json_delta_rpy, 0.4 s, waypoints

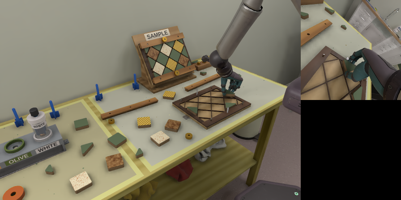R 432 88 42, 0 -2 -100, 4 -100 2, 30, tips 15 23 124, 23 69 126, 6 69 125, -10 43 56, -22 42 51. Base. Camera -203 880 610, 74 -41 -53, -51 -86 -4

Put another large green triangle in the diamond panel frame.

{"arm": {"position": {"x": 0.1, "y": 0.2, "z": -6.6}, "rotation": {"roll": -6.9, "pitch": -0.4, "yaw": -0.2}, "grip": 0.16, "thumb": {"thumb_x": 1.0, "thumb_y": 11.9, "thumb_z": -3.0}, "index": {"index_x": -0.7, "index_y": -6.4, "index_z": -1.3}, "middle": {"middle_x": 0.6, "middle_y": -5.1, "middle_z": -1.2}, "ring": {"ring_x": -0.1, "ring_y": 0.3, "ring_z": -0.2}, "little": {"little_x": 0.4, "little_y": 0.0, "little_z": 0.0}}}
